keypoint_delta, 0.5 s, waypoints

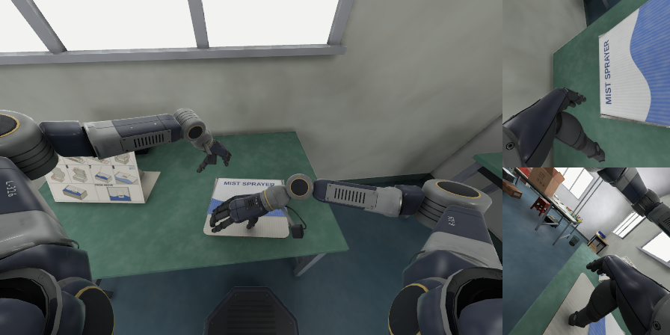R -55 500 205, -40 92 -4, -89 -40 -21, 96, tips 15 -8 123, 21 104 125, 4 107 125, -13 107 122, -28 104 102. L -147 488 442, -36 93 2, -77 -29 -57, 96, tips 15 12 123, 21 -104 125, 4 -106 125, -13 -107 122, -27 -102 103. Base. Head 0 48. Camera 1452, 0 75 67, 100 0 0

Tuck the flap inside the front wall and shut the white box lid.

R498546485503499510501503511t503500500i501502500m500500500r500500500l500500500 L558523554528473412478509443t499500500i500498500m500501501r500500500l499497498 B500500500
